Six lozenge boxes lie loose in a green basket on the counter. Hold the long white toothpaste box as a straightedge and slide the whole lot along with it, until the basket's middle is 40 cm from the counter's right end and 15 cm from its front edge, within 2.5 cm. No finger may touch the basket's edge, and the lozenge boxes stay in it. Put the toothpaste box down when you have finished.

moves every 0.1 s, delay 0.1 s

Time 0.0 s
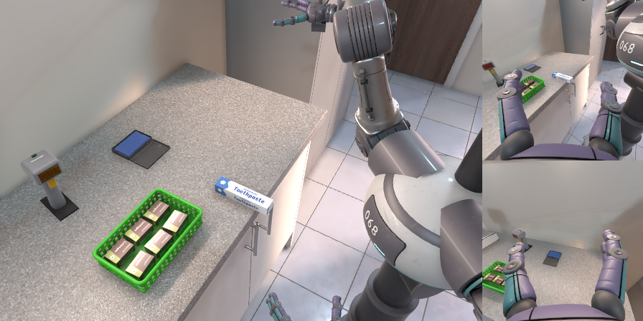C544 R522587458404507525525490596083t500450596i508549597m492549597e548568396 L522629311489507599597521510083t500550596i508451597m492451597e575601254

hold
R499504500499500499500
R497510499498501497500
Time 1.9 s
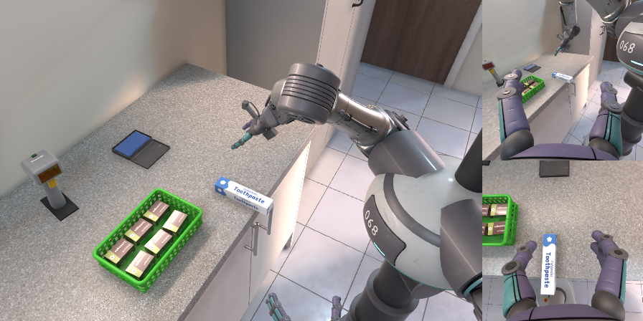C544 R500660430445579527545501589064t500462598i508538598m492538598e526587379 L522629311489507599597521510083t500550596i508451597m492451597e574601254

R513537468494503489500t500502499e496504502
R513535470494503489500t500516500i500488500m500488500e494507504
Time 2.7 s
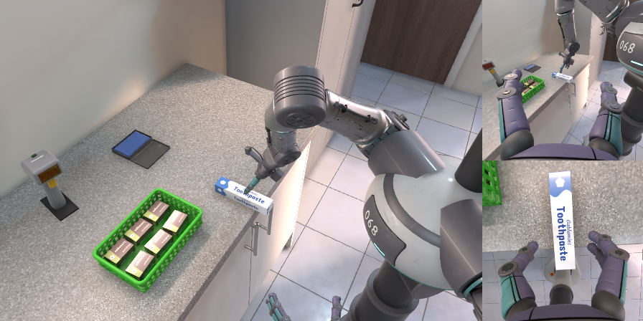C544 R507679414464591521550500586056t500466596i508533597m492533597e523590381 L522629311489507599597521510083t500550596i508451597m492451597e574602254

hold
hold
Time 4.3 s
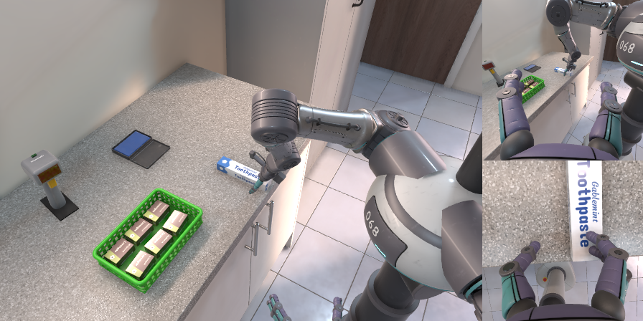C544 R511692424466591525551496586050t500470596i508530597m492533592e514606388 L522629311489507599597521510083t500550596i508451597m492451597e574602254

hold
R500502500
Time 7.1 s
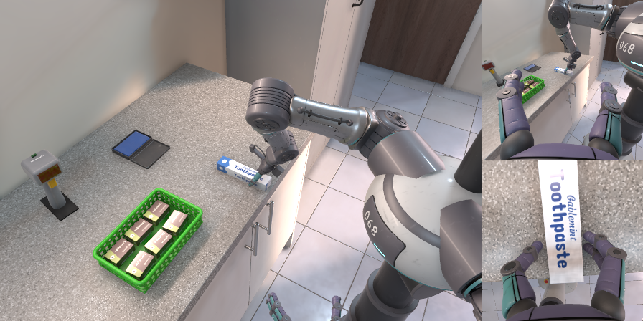C544 R510696433464591522553501585045t500472596i508528597m492528597e513608400 L522629311489507599597521510083t500550596i508451597m492451597e575602254

Rt500503500i500495500
Rt500505500i500495500m500495500
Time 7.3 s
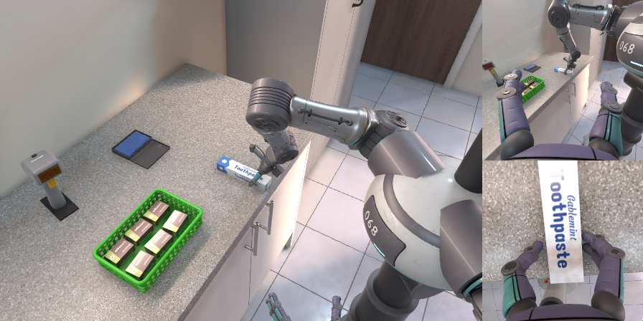C544 R510695433464591522553501585042t500472596i508525597m492526597e513608400 L522629311489507599597521510083t500550596i508451597m492451597e575602254

Rt500505500i500495500m500495500
Rt500505500i500495500m500494500
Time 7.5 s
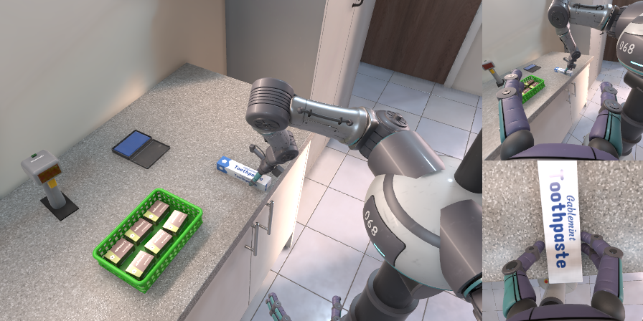C544 R510695433464591522553501585038t500474596i508523597m492524597e513608400 L522629311489507599597521510083t500550596i508451597m492451597e575602254

Rt500503500i500499500m500494500
Rt500506499i500495499m500495499
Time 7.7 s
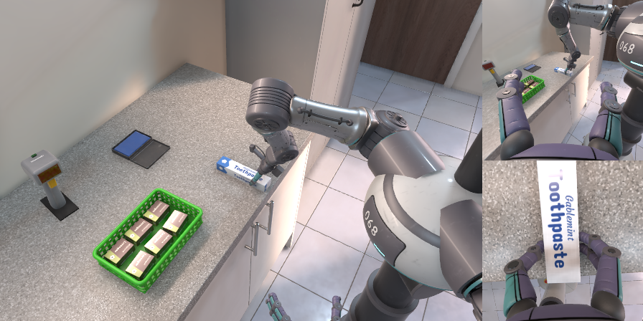C544 R510695433464591522553501585034t500476596i508522597m492522597e513608400 L522629311489507599597521510083t500550596i508451597m492451597e575602254

Rt500522492i500483495m500484495
Rt500534481i500473488m500474488
Rt500537475i500470485m500470484
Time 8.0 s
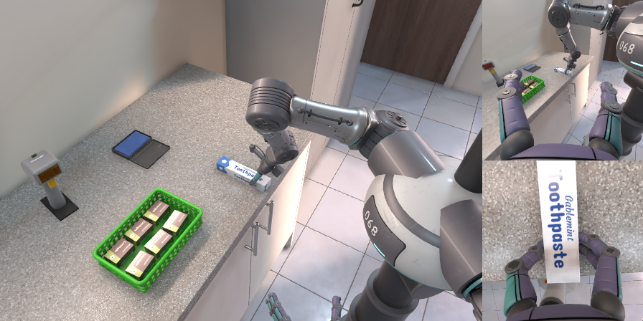C544 R510696433464591522553501585031t500478596i508520597m492520597e513608400 L522629311489507599597521510083t500550596i508451597m492451597e575602254

Rt500536476i500469485m500469484
hold
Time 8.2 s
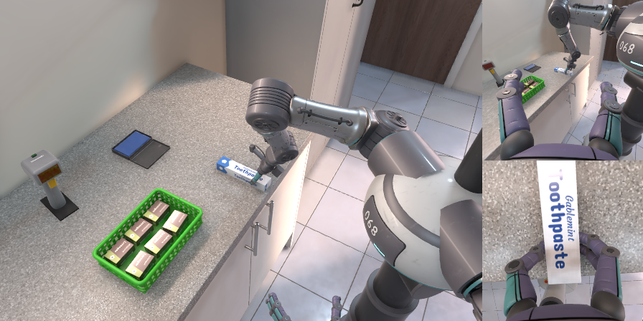C544 R510696433464591522553501585029t500480595i508520596m492520597e513608400 L522629311489507599597521510083t500550596i508451597m492451597e575602254

Rt500534478
Ri500469484
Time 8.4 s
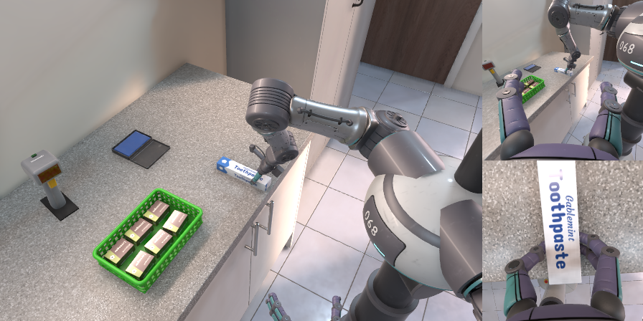C544 R510696433464591522553501585028t500480595i508520596m492519597e513608400 L522629311489507599597521510083t500550596i508451597m492451597e575602254

hold
R500494500
R499488500500501500500
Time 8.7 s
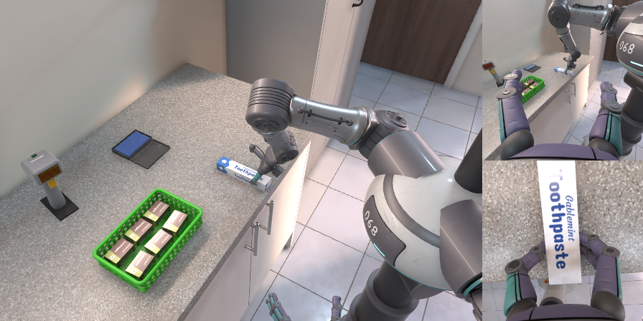C544 R510696433464591522553501585028t500480595i508520596m492519597e513608400 L522629311489507599597521510083t500550596i508451597m492451597e575602254

R495478496
R491470490499500502500e512468490
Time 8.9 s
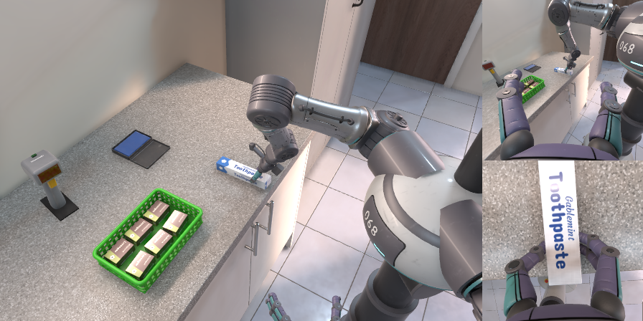C544 R510693433464591522553501585028t500480595i508520597m492519597e514605400 L522629311489507599597521510083t500550596i508451597m492451597e575602254

R485472479497500505500e513470485
R479478467495500507500e513476480
